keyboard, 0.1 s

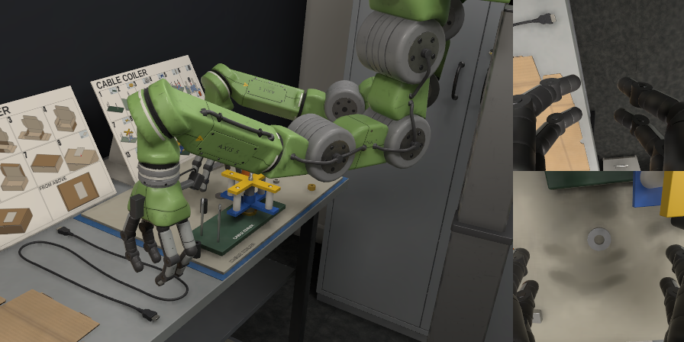R -62 674 1457, 0 100 0, -58 0 -82, 126, tips 19 -74 147, 18 73 147, -18 74 147, -18 -74 147. L -118 534 808, -1 100 0, 76 1 -64, 35, tips 18 25 147, 18 -25 147, -18 -25 147, -18 25 147. Base. Camera 737, 3 41 91, 100 -7 0

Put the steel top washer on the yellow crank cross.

R> thumb -1 2 0 ring 0 1 0
